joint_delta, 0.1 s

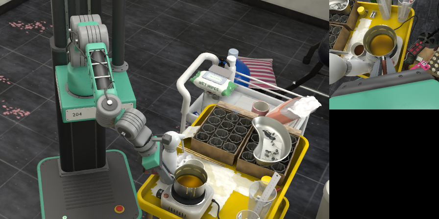R joints -1 28 31 53 -48 49 -32, 653 193 118, 13 49 -86, 97 -26 0, 15. Torso joints 509. Camera 1774 -199 1362, -74 23 -63, 25 97 7

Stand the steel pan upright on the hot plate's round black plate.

R497497503501509501494518
